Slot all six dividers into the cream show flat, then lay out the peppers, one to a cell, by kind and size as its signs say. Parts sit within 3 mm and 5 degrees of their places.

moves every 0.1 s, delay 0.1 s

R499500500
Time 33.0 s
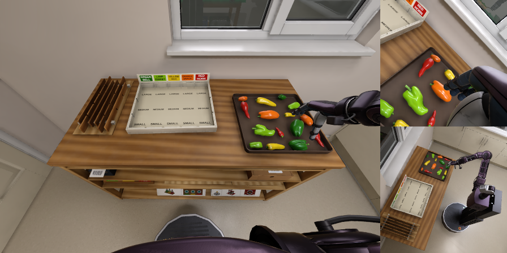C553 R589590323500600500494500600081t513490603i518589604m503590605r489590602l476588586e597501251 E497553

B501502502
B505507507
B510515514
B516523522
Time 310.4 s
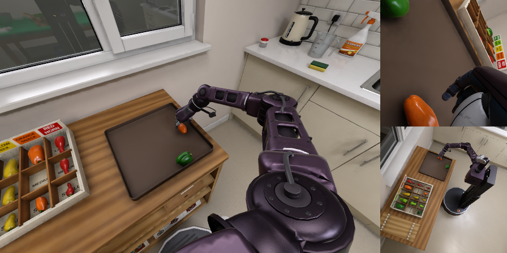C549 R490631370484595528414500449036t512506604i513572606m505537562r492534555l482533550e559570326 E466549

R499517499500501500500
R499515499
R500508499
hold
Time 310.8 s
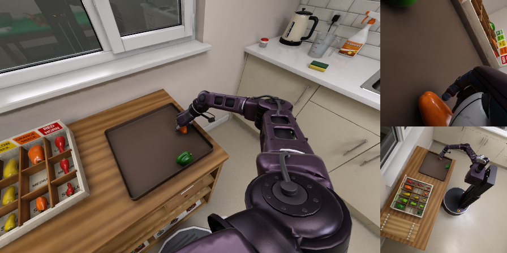C549 R490638370484595528413500451036t512506604i513572606m505537562r492534555l482533550e558573326 E466549

hold
hold
R499499499
hold
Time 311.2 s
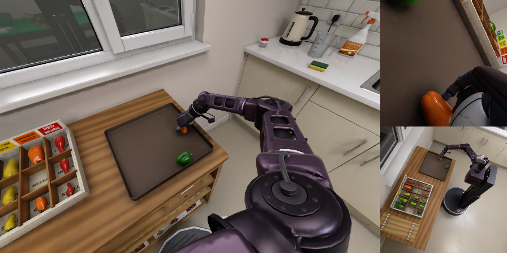C549 R490638370484595528413500451036t512506604i513572606m505537562r492534555l482533550e558573326 E466549

R499499499
R499498499
hold
R499499499
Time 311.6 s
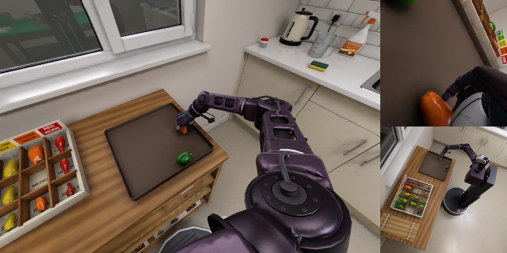C549 R489638370484595528413500451036t512506604i513572606m505537562r492534555l482533550e558573326 E466549

hold
hold
hold
Rt500506500i500496500
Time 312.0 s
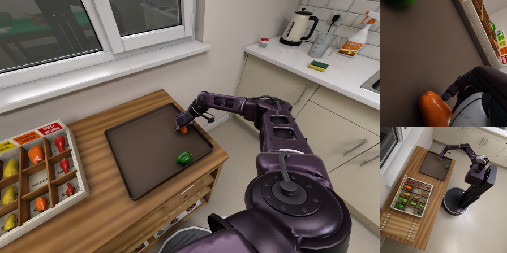C549 R489638370484595528413500451036t512506604i513572606m505537562r492534555l482533550e558573326 E466549

hold
Rt500506500i500496500
Rt500504500i500496500
Rt500504500i500495500
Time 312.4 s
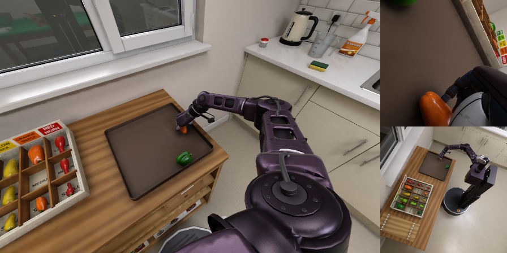C549 R489638370484595528413500451027t513513604i513568606m505537562r492534555l482533550e558573326 E466549

Ri500495500
Rt500504500i500495500
Rt500504500i500495500
Rt500504500i500494500
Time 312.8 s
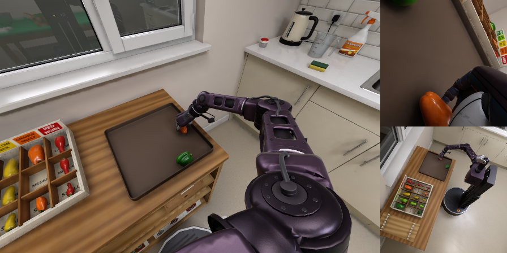C549 R489638370484595528413500451021t513516604i513563606m505537562r492534555l482533550e558573326 E466549

Rt500502500i500496499
Rt501507499i501492498m500500499r500500499l500500499
Rt501512498i502488497m500500497r500500497l501500498
R500496499i501489498e501495501
R500488499t501513497i501489498m500500497l501500498
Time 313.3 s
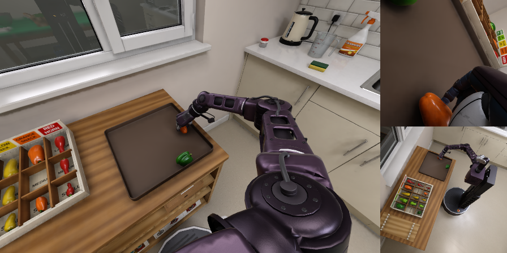C549 R489638370484595528413500451020t513516605i513560605m505537561r492534554l482533549e558573326 E466549

R499477499i501489498m500500497r500500498l500500498
R498464499r500500498l500500498
R492458503500502500500
R480466510500504500500i501488497m500500498r500500498l500500498
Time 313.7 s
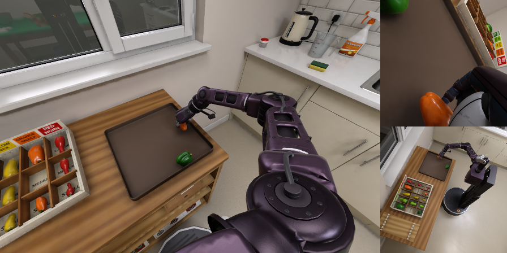C549 R489630370484595528413500451019t513518604i513561605m505537557r492534551l482533547e560569326 E466549

R472480514500506500500
R472492514500506500500
R481498509500504500500t500512498m500500498r500501498l500501498
R491499504
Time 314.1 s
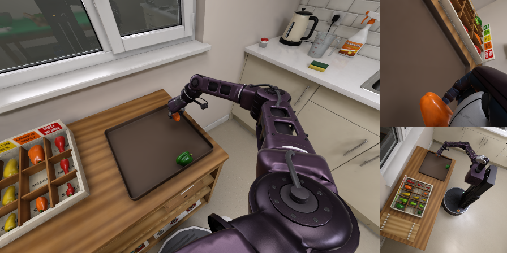C549 R480620375486595529410500457019t513517604i513560605m505537555r492534549l482533545e553566329 E466549

hold
R500499499
Rm500501499r499501499l500501499
hold
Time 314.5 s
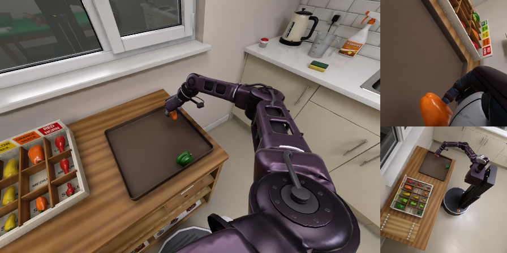C549 R478620376487595529409500458019t512517604i513560605m505537553r492535547l482535543e550567330 E466549

hold
hold
R501500498
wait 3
B500502501
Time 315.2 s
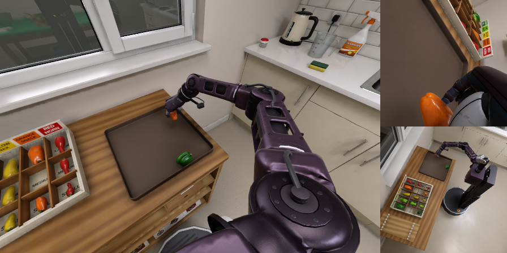C549 R478620376487595529409500458019t512517604i513560605m505538553r491535547l482535542e551567330 E466549

B500511503
B501524506
B502538510
B502549513
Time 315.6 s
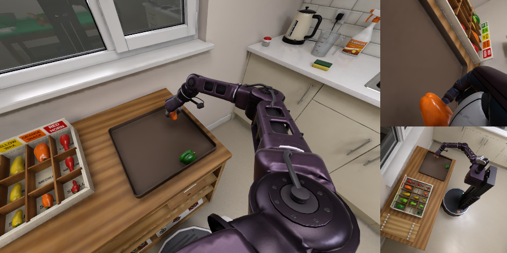C549 R477620376486595529409500458019t512517604i513560605m505538553r491535547l482535542e551567330 E466549

B502558515
B502564516
B502565517
B502561516
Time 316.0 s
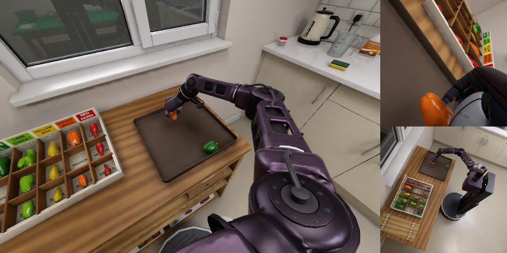C549 R478620376487595529409500458019t512517604i513560605m505538553r491535547l482535542e554567332 E466549

B502555515
B502546512
B501534509
B501520505
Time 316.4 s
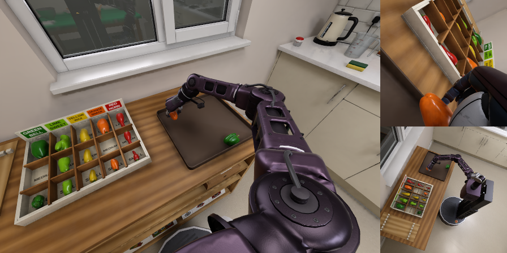C549 R479620376487595529409500458019t512517604i513560605m505538553r491535547l482535542e554567331 E466549

B500509503
B501510503
B503522506
B506537510
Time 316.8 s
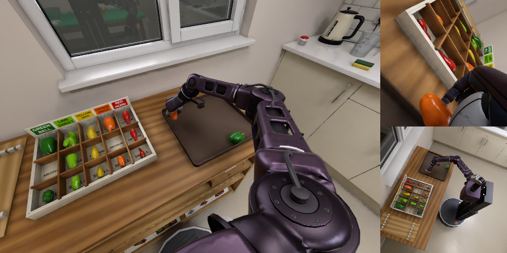C549 R478621376486595529409499458019t512517604i513560605m505538553r491535547l482535542e550567330 E466549

B507550513
B508559516
B508563517
B509563517
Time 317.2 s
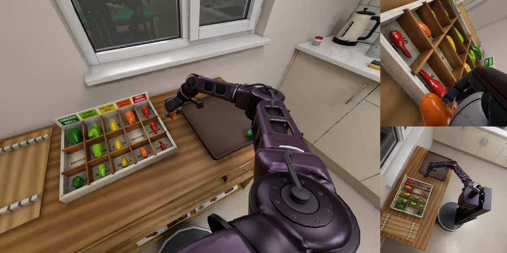C549 R478620376487595529409500458019t512517604i513560605m505538553r491535547l482535542e555567331 E466549

B509561516
B508556515
R500499499 B506547513
B504535510
